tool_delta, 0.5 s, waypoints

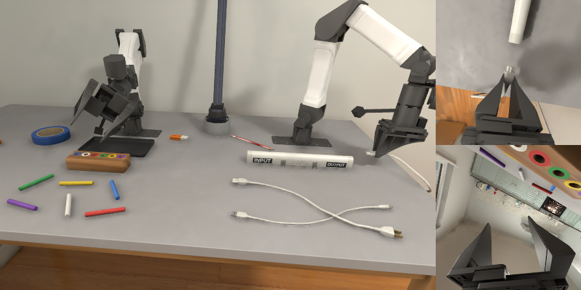R -319 264 640, -5 19 -98, 79 61 8, 75. L 456 337 695, -6 100 -6, 11 6 99, 16. Camera 388, 1 42 91, 100 -2 0

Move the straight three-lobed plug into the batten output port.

L501503523499503498490
